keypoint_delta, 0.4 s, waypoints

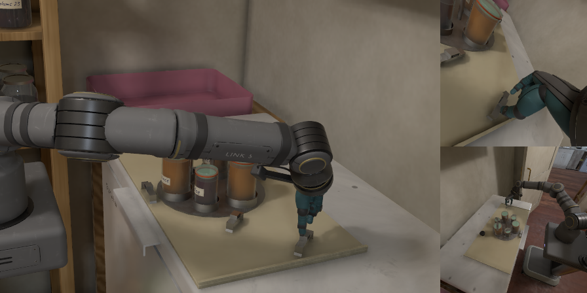R 179 506 868, 0 100 0, 44 0 90, 19, tips 13 17 105, 13 61 105, 5 36 62. Base. Camera 562, 2 39 92, 100 -5 0

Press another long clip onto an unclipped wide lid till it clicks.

R499519500499501496504501504t500499500i500500500m500501499 B500499500
